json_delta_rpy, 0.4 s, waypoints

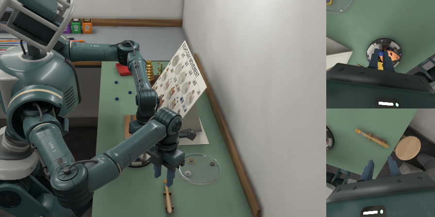R 400 -369 141, 0 0 -100, 56 -83 0, 40. L 384 -120 56, 0 0 -100, -95 -32 0, 14. Base. Camera 201 -1179 935, 18 82 -55, 98 -19 5

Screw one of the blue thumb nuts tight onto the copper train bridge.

{"right": {"position": {"x": 0.0, "y": 0.1, "z": -0.1}}, "left": {"position": {"x": 0.0, "y": 0.2, "z": 0.2}, "rotation": {"roll": 0.0, "pitch": 0.0, "yaw": 44.4}, "grip": 0.27}, "base": {"forward": 0.0, "left": 0.2, "turn_left": 0.0}}
